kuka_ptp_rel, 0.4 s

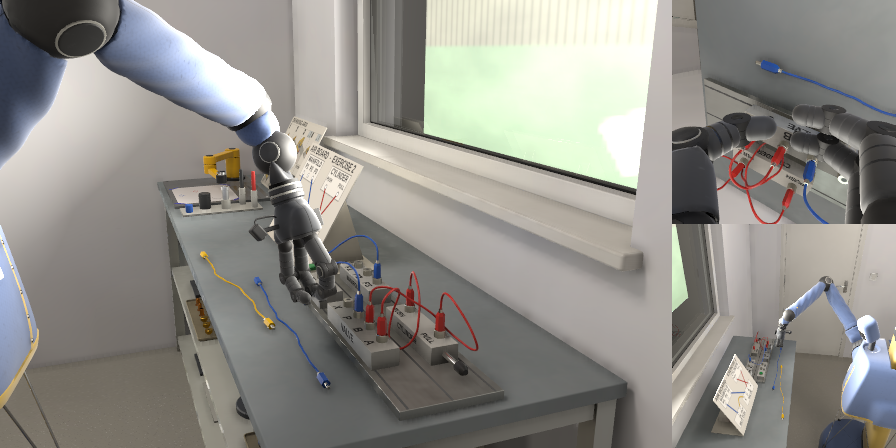R joints 140 29 -130 115 -76 16 52, 735 -258 117, 22 -30 -93, -30 88 -35, 14, tips 0 -19 158, 15 17 160, -15 18 160. Torso joints 375. Base. Camera 573 -1284 538, 18 95 -27, 98 -19 -1

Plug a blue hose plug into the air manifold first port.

PTP_REL {A1 0.47, A2 0.56, A3 -2.55, A4 -1.58, A5 0.51, A6 3.05, A7 30.31}
GRIP(14.3)
